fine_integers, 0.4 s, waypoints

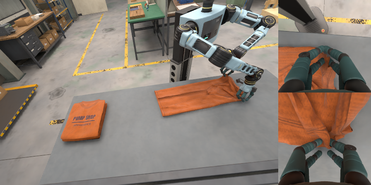R 500 -4 819, 15 -9 -98, 27 96 -5, 9, tips 19 -13 130, 19 13 130, -19 15 131, -19 -15 131. L 275 103 866, -17 5 -98, 45 89 -3, 0, tips 19 3 131, 19 -6 133, -19 -5 131, -19 11 132. Base. Camera 653 -910 1635, -63 31 -71, 55 82 -13
49957,-359,81923,4032,29507,-1091,937,1863,-1276,12969,1857,1281,13018,-1857,1463,13089,-1857,-1471,13062,27494,10297,86617,-6885,-28800,-119,0,1862,292,13138,1857,-630,13275,-1857,-506,13123,-1857,1138,13181,0,0,0

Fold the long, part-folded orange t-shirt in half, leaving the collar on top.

49883,-936,81636,4031,29487,-1108,0,1864,657,12029,1857,-1775,11223,-1857,-1828,11290,-1857,1801,11267,27541,10271,86602,-6887,-28794,-119,0,1861,-2188,11510,1857,3157,10478,-1857,2875,10629,-1857,-2579,10695,7,12,2
